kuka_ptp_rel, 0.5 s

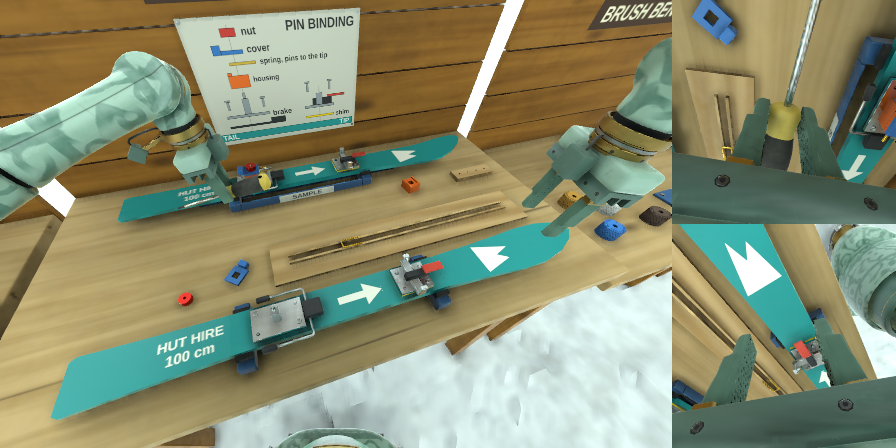R joints 83 68 -59 112 -128 128 88, 431 -328 213, 0 15 -99, -100 0 0, 52. L joints 87 43 -71 86 125 -113 0, 552 227 155, 2 -18 -98, 98 19 -1, 26. Torso joints 314. Base. Head 0 49. Camera 154 0 507, 66 0 -75, 0 -100 0

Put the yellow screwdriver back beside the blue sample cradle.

R: PTP_REL {A1 1.57, A2 4.90, A3 -4.77, A4 -1.96, A5 -6.63, A6 1.56, A7 -8.69}
L: PTP_REL {A1 -3.70, A2 -5.24, A3 -2.13, A4 -16.03, A5 -9.95, A6 0.09, A7 -8.29}
L: GRIP(0.0)
